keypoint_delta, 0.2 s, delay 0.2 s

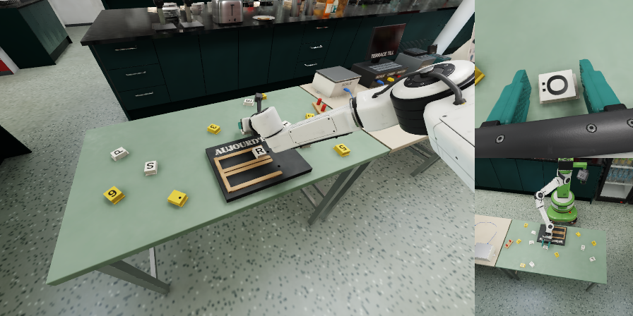R 45 452 618, -21 61 77, 96 0 26, 60. Base. Head -29 47. Camera 495, 0 73 68, 100 0 0

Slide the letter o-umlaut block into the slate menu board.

R500513501500500500500499500
